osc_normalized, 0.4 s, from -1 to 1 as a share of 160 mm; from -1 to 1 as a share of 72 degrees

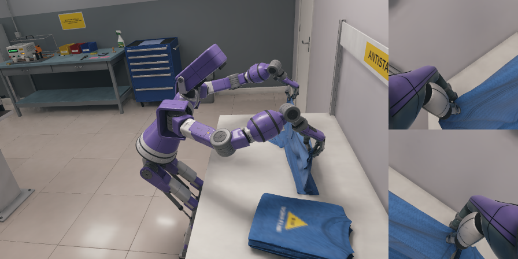R 693 -309 225, 0 0 -100, 100 0 0, 0, tips 15 37 124, 21 51 126, 6 50 125, -12 47 122. L 664 280 224, 0 0 -100, -100 0 0, 0, tips 15 -36 125, 22 -50 126, 3 -51 125, -13 -48 122. Base. Camera 466 -1424 939, -22 86 -46, 98 18 -11

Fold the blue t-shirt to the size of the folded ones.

[-0.095, 0.002, -0.135, 0.000, 0.000, 0.000, 1.00, 0.000, 0.000, 0.000, 0.000, 0.000, 0.000, 0.000, 0.000, 0.000, 0.000, 0.000, 0.000, -0.088, 0.003, -0.129, 0.000, 0.000, 0.000, 1.00, 0.000, 0.000, 0.000, 0.000, 0.000, 0.000, 0.000, 0.000, 0.000, 0.000, 0.000, 0.000, 0.000, 0.000, 0.000]
